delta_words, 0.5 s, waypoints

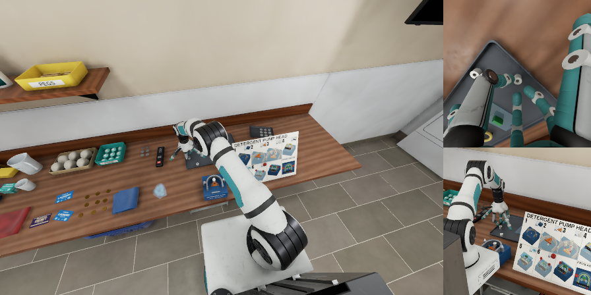R -235 834 638, 1 100 0, -9 0 100, 27, tips 0 -21 146, 113 -36 129, 12 17 146, -12 17 146, -112 -37 129. Base. Camera 881, 0 76 65, 100 0 0

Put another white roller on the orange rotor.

R left 1 down 22 away 2 tipaway 0 close 8t500504500i500500500m498496500r502496500l500500500 B500500500
